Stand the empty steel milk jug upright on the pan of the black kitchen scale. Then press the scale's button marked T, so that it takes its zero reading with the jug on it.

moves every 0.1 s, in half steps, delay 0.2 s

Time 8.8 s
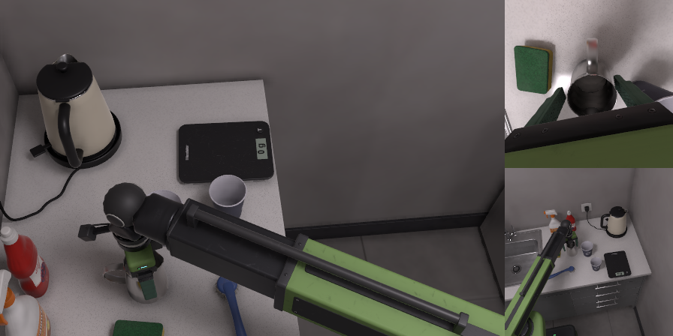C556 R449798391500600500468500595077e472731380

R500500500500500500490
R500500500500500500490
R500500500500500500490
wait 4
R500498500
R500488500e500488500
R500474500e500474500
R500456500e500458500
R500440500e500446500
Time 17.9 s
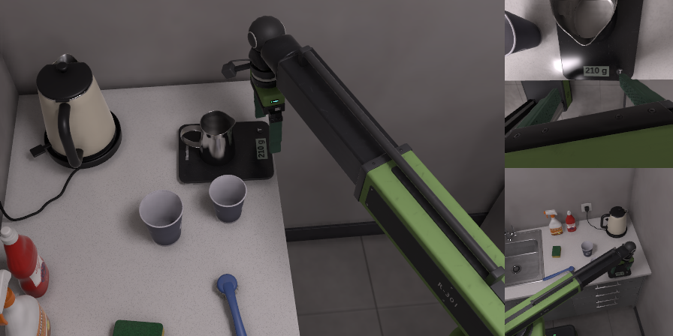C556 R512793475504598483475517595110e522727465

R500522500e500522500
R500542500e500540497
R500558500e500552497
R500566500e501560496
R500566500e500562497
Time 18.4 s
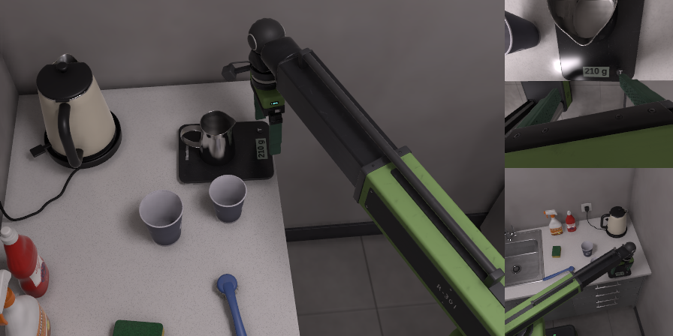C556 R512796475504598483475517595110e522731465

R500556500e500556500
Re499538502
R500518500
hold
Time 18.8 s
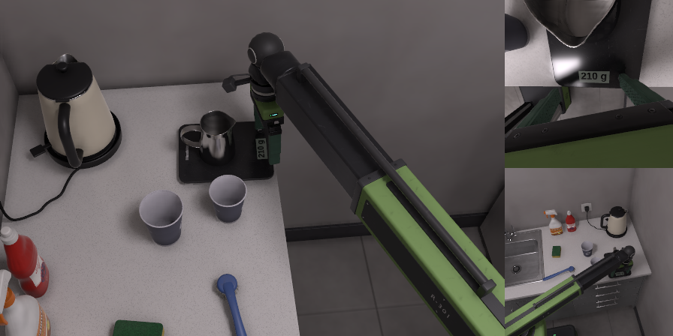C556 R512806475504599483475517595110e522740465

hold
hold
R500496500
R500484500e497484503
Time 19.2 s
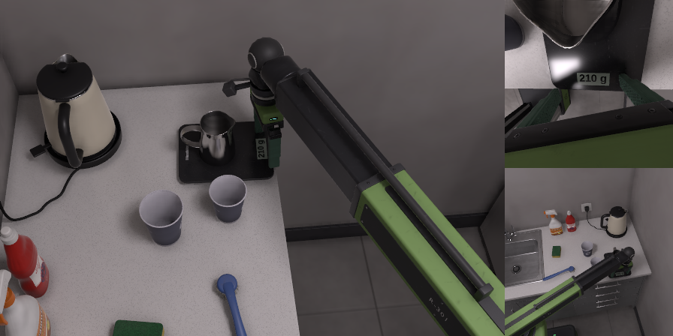C556 R512807475504599484475517595110e522741464

R500468500e497468503
R500448500e499454504
R498434499e498444506
R498426499e498438506
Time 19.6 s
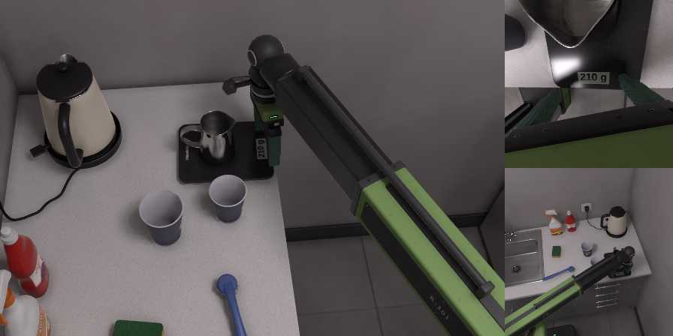C556 R512803475504599483475517595110e522737465

R500424500e498438506
R500424500e499438504
R500426500e499438502
R500426500e499438502
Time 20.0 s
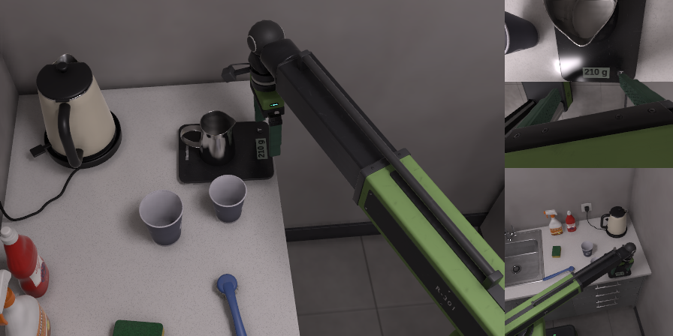C556 R512793475505598482475518595110e522727465

R500426500e499438502
R500426500e499438502
R500426500e499438502
R500426500e500438500
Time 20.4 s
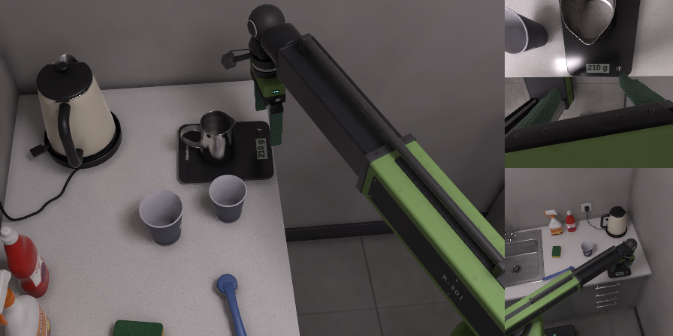C556 R512783475505598482475518595110e522717465

R500428500e498438499
R500436500e500438494
R498450499e500450494
hold
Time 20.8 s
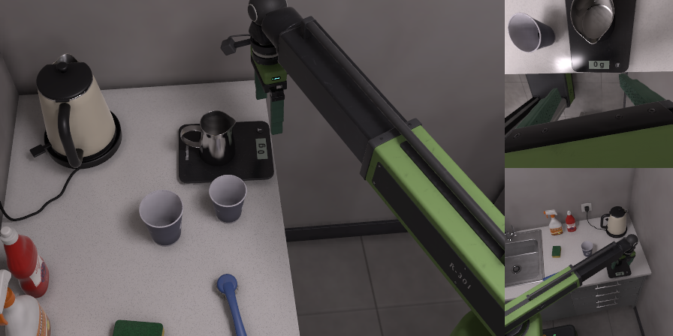C556 R512773475505598482475518595110e522707465

hold
hold
hold
hold
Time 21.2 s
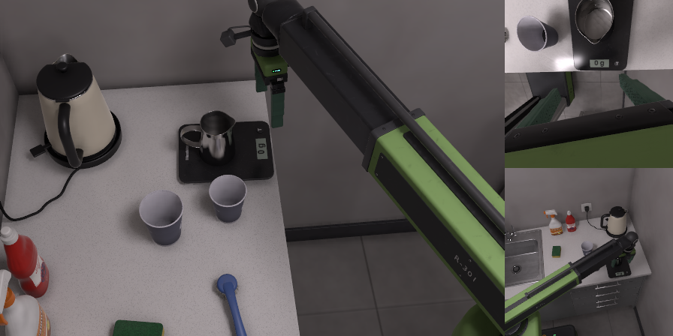C556 R512770475504598483475517595110e522704465

hold
hold
hold
hold
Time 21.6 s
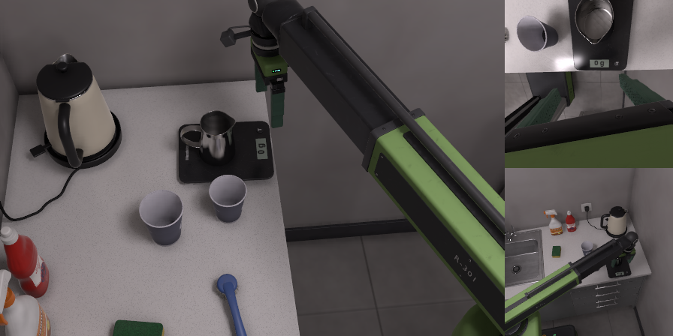C556 R512770475504598483475517595110e522704465

hold
hold
hold
hold
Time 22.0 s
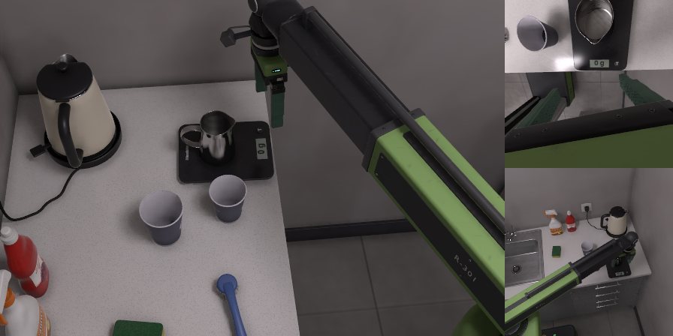C556 R512770475504598483475517595110e522704465

done
